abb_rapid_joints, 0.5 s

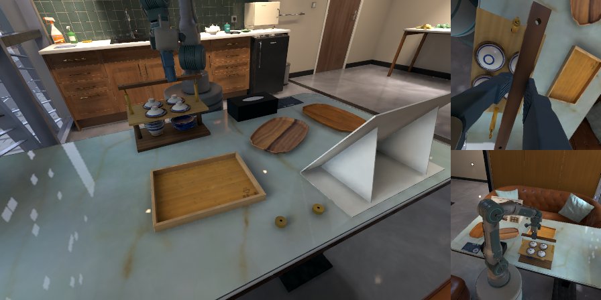R joints 52 -3 124 8 50 54, 297 -301 985, 18 -6 -98, 92 -35 19, 25. Torso joints 56. Base. Camera 988 -703 1187, -60 57 -56, 71 71 -3
MoveAbsJ [52.1,-2.8,123.9,7.7,49.8,54.1], vmax, fine, tool0;
g_MoveTo 24.7;
Set_torso [56.0];
Set_base [0.0,0.0,0.0];

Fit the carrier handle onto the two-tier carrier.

MoveAbsJ [53.0,-4.5,126.0,7.6,49.2,53.6], vmax, fine, tool0;
g_MoveTo 0.0;
